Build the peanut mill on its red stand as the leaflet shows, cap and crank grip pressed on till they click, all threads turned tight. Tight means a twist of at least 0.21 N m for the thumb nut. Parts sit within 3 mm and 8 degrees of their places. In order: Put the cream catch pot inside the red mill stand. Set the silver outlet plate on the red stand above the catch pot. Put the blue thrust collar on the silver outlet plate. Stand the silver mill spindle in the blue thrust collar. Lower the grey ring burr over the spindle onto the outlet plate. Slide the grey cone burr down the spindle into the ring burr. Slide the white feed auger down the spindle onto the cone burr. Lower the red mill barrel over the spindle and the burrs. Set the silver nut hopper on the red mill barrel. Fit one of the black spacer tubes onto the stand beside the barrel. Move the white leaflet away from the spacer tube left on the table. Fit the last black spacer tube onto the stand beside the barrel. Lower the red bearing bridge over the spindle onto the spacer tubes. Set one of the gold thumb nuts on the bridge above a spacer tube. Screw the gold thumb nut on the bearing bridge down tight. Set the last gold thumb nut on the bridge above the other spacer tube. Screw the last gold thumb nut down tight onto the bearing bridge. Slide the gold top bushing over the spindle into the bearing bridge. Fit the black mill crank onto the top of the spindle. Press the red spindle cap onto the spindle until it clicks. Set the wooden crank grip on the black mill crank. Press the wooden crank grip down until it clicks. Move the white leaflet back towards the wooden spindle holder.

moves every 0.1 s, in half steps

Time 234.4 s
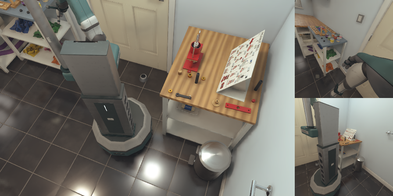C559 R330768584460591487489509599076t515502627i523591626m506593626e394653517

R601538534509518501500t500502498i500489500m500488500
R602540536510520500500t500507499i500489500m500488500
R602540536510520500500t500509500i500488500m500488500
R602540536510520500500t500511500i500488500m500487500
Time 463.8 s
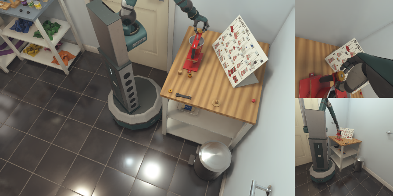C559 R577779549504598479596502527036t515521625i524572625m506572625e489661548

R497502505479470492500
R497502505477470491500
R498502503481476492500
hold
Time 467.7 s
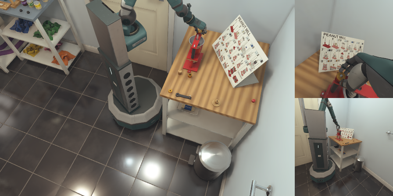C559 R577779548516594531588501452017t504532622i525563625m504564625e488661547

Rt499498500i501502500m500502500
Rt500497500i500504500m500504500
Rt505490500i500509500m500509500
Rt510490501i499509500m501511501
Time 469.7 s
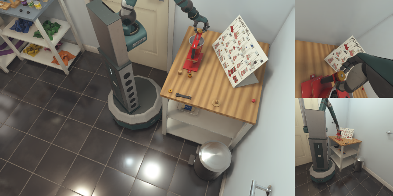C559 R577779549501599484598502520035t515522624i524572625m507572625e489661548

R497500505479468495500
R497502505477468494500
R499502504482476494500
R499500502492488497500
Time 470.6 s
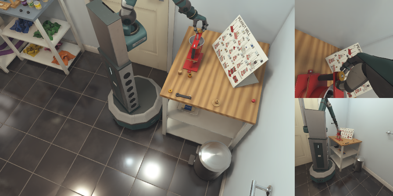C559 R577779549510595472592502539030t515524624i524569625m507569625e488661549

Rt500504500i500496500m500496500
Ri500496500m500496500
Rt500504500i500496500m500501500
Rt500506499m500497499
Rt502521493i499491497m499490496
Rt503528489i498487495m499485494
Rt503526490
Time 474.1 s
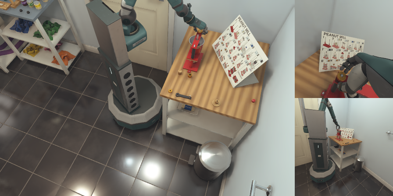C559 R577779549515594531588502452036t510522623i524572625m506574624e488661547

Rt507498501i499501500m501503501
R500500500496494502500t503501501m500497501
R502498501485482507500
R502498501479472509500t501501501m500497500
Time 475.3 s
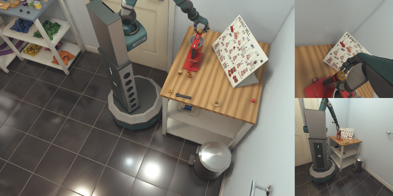C559 R577779549498600495600502504035t515522625i524572625m506572625e489661548

R499498504477466498500
R499500504478468497500
R497500505479468495500
R497502505483476496500
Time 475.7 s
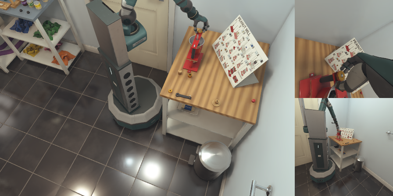C559 R577779549504598480596502526035t515522625i524572625m506572625e489661548

R499500502491488499500
R500500500497496500500
hold
Rt500505500i500496501m500495500
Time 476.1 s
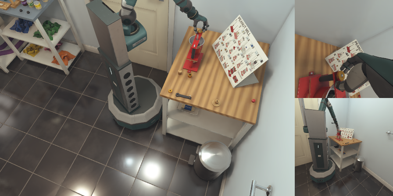C559 R577779549505597478596502530035t515522625i524572625m506572625e489661549

hold
Rt500505500i500496500m500495500
Rt500505500i500493500m500495500
Rt500505500m500499500
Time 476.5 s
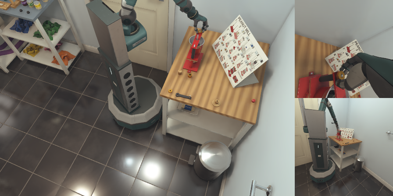C559 R577779549505597478596502529025t515527625i524567626m506567626e489661549

Rt500507498i500496499m500497499
Rt502522492i498490496m500490495
Rt503529489i498486495m499485494
R500500500504508501500i498486495
R503498500513520502500t503528489i498485495
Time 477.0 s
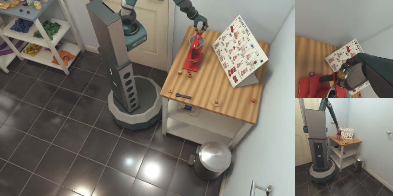C559 R577779549503598480597502526021t515530624i524565625m505565625e489661549

R502498497519528504500t503529489i497485495m500486494
R502498497522532503500t504530488
R501498496522534503500t506533485i497483494m500484493
R502498494523534502500t509537482i497482493m500482492
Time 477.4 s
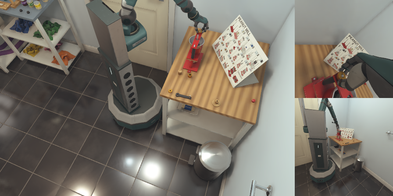C559 R577779549498600495600502504020t510530624i524564625m506566625e489661548

R502498494522534501500t510538482i497481493m500481492
R500498493521534498500t512538482m499481491
R500500493522534496500m499480491
R499500492522534496500t515538481
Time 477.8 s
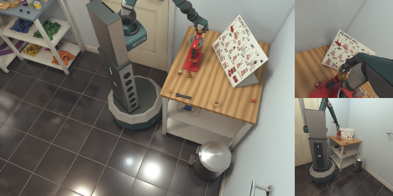C559 R577779549501599511598502481018t506531623i525562625m507566625e489661547

R499500492522534496500
R499500492522534493500t519538482
R497500493523532492500
R496502495524532490500
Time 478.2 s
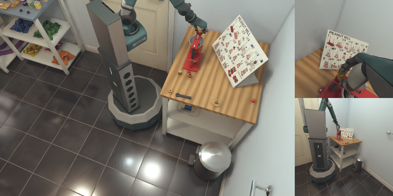C559 R577779549509596526592502460018t505531623i525563625m508566625e488661547

R496502495519526491500t521538481m497479490
hold
Rt524538481i496482492m496478489
hold
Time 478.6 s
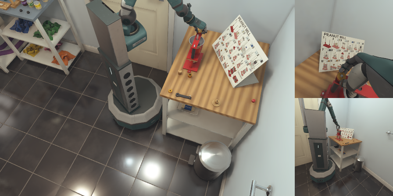C559 R577779549515594531588501453018t505532622i524562625m507567625e488661547

Rt525538480
Rt524538480i496481493m502484493
Rt514521493i498490497m502493497
Rt499500500i500499500m500501500
Rt499498500i500502500m499502500
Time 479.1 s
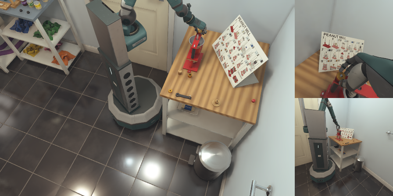C559 R577779548516594531588501452018t505530623i525563625m503564624e488661547

Rt500496500i500504500m499504500
Rt504490500i500509500m501509500
Rt508490501i499510500m502511501
Rt508493501i499505500m502512502
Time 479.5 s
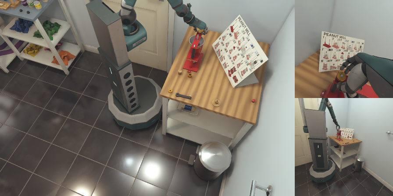C559 R577779548515594531588502452037t510521623i524573625m504573624e488661547

Rt506499501i499500500m504508502
R502500501496494502500m502498501
R502500501487482508500m501495500
R502498501480474511500m500495500
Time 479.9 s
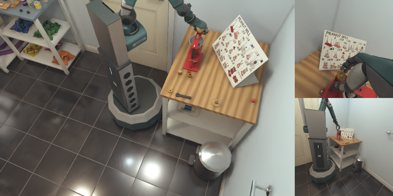C559 R577779548510596526591502459037t514521624i524572625m506574625e488661547

R503498502477470508500
R502498504478468507500
R502500504478468507500
R502500504477466505500
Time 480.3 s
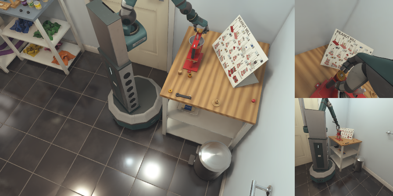C559 R577779548500599511598502480036t515521624i524572625m506572625e489661547

R502498504478466504500
R501498506479468502500
R500500507480468501500
R500500507478466499500
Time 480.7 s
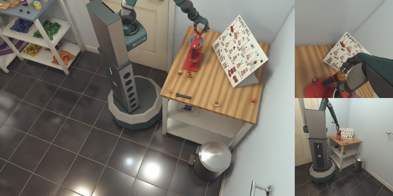C559 R577779549498600495600502503036t515521624i524572625m506572625e489661548

R499500504477466498500
R499500504478468497500
R498500503479468495500
R498500503483476496500
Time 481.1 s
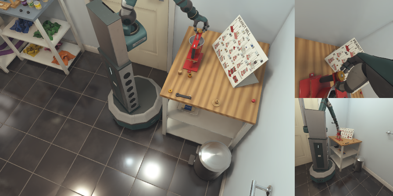C559 R577779549504598480596502526036t515521624i524572625m506572625e489661548

R498500503491488499500
hold
hold
R500500500500500500500t501504500i500497501m500495500
hold
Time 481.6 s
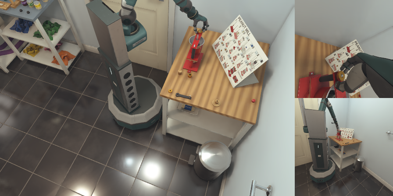C559 R577779549504597478596502529034t515522624i524571625m506571625e489661549

Rt500504500i500496500m500495500
Rt500504500i500494500m500495500
Rt500504500i500494500m500499500
Rt500504500i500497500
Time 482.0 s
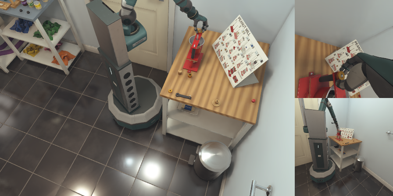C559 R577779549505597478596502529025t515527624i524566626m506567626e489661549

Rt501506499i499496499m500495498
Rt502521493i498489496m499487495
R500502500t503528489i498484494m499484493
Rt503528489m499484494
R501500498504506501500t503528489i498485495m500484494
R501498498513520502500t503529489i497485495
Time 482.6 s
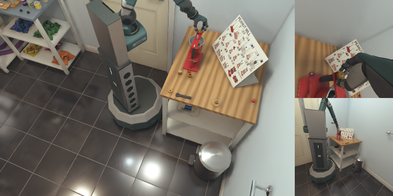C559 R577779549504598479596502528021t516529624i524564625m506565625e489661549

R502500497519528504500t503530488i497484495m500484493
R501500496522532503500t503531487
R501500496522534503500t505533485i498484494m499482492
R501500496523534502500t507536483i497482493m499481491
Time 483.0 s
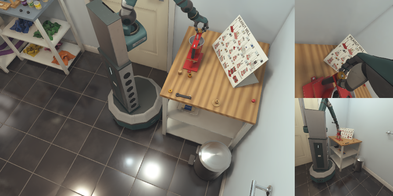C559 R577779549499600493600502507020t512529624i524563625m507565625e489661548

R499500494522534501500t509536483m499480491
R499500494523532499500
R499500494521532498500
R500500493522534496500t513536483m497479490
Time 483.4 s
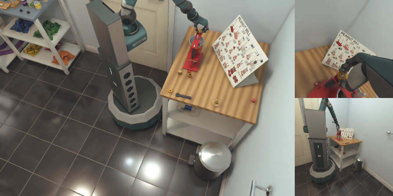C559 R577779549500600509599502484019t508530623i525562625m508566625e489661547

R499500492522534496500
R499500492523534495500t517535483i496483493
R497502490523534492500
R497502490524532490500t520535483
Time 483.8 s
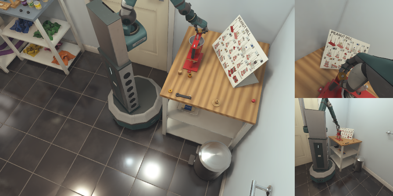C559 R577779549508597524593502463018t505531622i524562625m506566625e488661547

R496502492519526491500
R498502496510514497500t522535483i497482492
hold
hold
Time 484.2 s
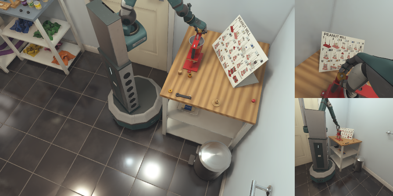C559 R577779549515594531588502452017t505532622i524561624m506566625e488661547

Rt524535483m499478490
Rt513519494i498491497m500489496
Rt498500500i499500500m500501501
Rt498498499i499502500m500504500
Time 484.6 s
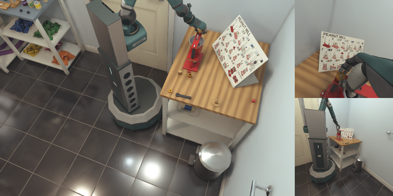C559 R577779548515594531588502452018t506531622i525562624m506565625e488661547

Rt499496500i499504500m500505500
Rt504492501i500508501m500508500
Rt508491502i500510501m500508500
R500502500500500500500t508494502i499508501m500504501
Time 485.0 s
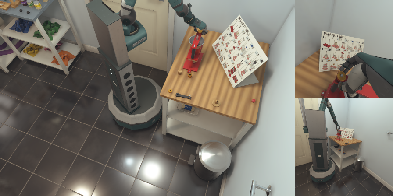C559 R577779549515594531588502452033t508523623i525570625m506573625e488661547

Rt506498501i499502500m500499500
R500500500494494501500m500497500
R502500501485482507500t502501500
R502498501479472509500
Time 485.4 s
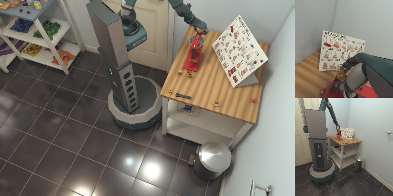C559 R577779548512595528590502457036t514521624i524572625m506572625e488661547

R503498502479468509500
R502498504477468508500t501500500
R502500504478468507500
R501500506479468505500
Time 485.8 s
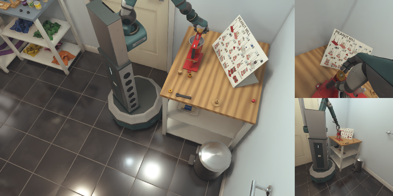C559 R577779548501599513597502478036t515522624i524572625m506572625e489661547

R501498506478468504500
R501498506479466502500
R501500506477466501500
R501500506478466499500
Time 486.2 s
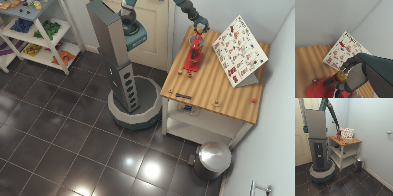C559 R577779549498600497600502501036t515522624i524572625m506572625e489661548

R499500504480468498500
R499500504478468497500
R497500505479468495500
R498502503483474496500
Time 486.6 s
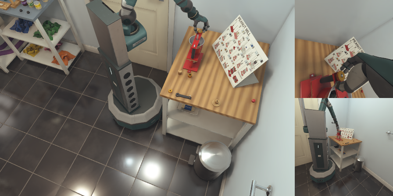C559 R577779549503598482597502524036t515522624i524572625m506572625e489661548

R499500502491486499500
hold
R500500500500500500500
Rt500504500i500496500m500495500
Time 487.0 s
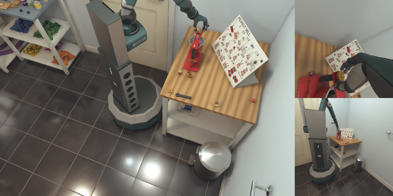C559 R577779549505597478596502530036t515522624i524572625m506572625e489661549

hold
Rt500504500i500496500m500495500
Rt500504500i500496500m500495500
Ri500496500m500499500
R499500502t500504500i500496500
